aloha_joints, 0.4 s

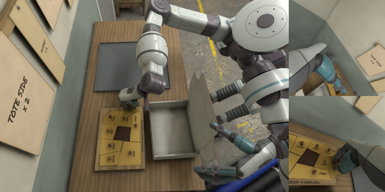R joints 144 16 -96 97 73 -97 107, 772 92 984, -2 3 -100, 88 -47 -3, 4, tips 22 46 154, 34 72 155, 9 68 155. L joints 62 75 33 132 74 -89 118, 563 423 1285, 73 -60 -34, -59 -80 15, 119, tips 21 14 152, 30 -130 154, 6 -130 154. Torso joints 275. Base. Camera 768 520 1834, -8 -49 -87, -98 19 -1
[1.086, 1.310, 0.575, 2.311, 1.300, -1.558, 2.063, 1.00, 0.021, 0.014, 0.152, 0.030, -0.130, 0.154, 0.006, -0.130, 0.154, 2.514, 0.276, -1.674, 1.687, 1.269, -1.688, 1.860, 0.03, 0.022, 0.046, 0.154, 0.034, 0.072, 0.155, 0.009, 0.068, 0.155, 0.275, 0.000, 0.000, 0.000]

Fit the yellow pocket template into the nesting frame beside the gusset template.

[1.084, 1.303, 0.578, 2.313, 1.297, -1.559, 2.060, 1.00, 0.021, 0.013, 0.152, 0.030, -0.130, 0.154, 0.006, -0.130, 0.154, 2.477, 0.081, -1.689, 1.423, 1.305, -1.823, 2.065, 0.00, 0.022, 0.052, 0.152, 0.033, 0.068, 0.154, 0.009, 0.066, 0.154, 0.276, 0.000, 0.000, 0.000]
